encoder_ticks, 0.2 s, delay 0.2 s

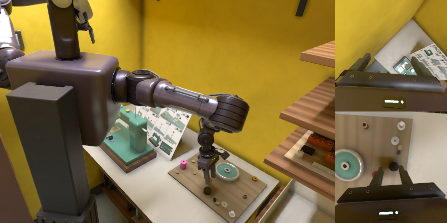R joints 85 118 -123 118 -62 -28 -151, 143 -528 92, -14 -23 -96, -85 53 0, 42. L joints 147 27 -129 80 -74 33 137, 601 213 554, 39 -1 -92, 0 -100 1, 110. Torso joints 810. Base. Camera -601 -372 822, 87 7 -48, 11 -99 6
3010,3386,648,3388,1341,1727,333,42,3718,2357,583,2953,1207,2427,3605,110,810,0,0,2048

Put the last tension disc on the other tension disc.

2936,3406,641,3249,1428,1823,352,42,3720,2349,580,2941,1204,2436,3598,110,805,0,0,2048
